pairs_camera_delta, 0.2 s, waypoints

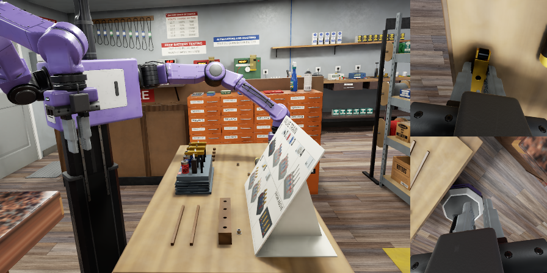R -275 20 650, 5 97 25, -69 21 -69, 18. L 337 103 1355, 5 97 25, -97 -1 24, 23. Base. Camera 474, -5 -97 -25

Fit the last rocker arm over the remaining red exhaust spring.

R: position x=+0 y=+0 z=+0 | L: position x=-8 y=-14 z=-10 rotation rx=+0.1 ry=+1.4 rz=+0.4 grip=-23 | base forward=+0 left=+0 turn_left=+0.0
